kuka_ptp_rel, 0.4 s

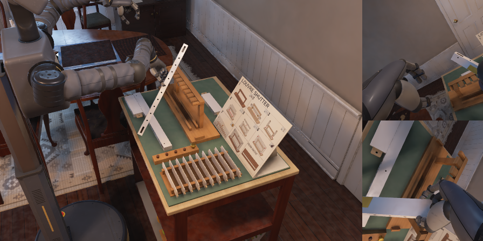R joints 80 -10 -94 57 59 -79 -5, 585 85 243, 18 -65 -74, 42 73 -54, 20, tips 9 24 123, 20 74 126, 7 45 63, -10 43 56, -22 42 51. L joints 86 71 -59 128 57 -81 57, 519 285 522, 34 2 -94, -94 -4 -34, 37, tips 15 -21 124, 24 -73 125, 6 -73 125, -10 -40 66, -21 -39 60. Torso joints 900. Base. Camera 79 -1298 1191, 31 71 -63, 91 -41 -1

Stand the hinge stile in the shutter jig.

R: PTP_REL {A1 -0.46, A2 1.28, A3 -0.83, A4 4.56, A5 -2.02, A6 -0.98, A7 -12.89}
R: GRIP(6.0)
R: SET_thumb({thumb_x 0.5, thumb_y 0.3, thumb_z -0.6})
R: SET_index({index_x 0.0, index_y 1.5, index_z 1.7})
L: PTP_REL {A1 0.03, A2 -0.04, A3 0.01, A4 -0.01, A5 0.01, A6 -0.05, A7 0.00}
L: GRIP(37.7)
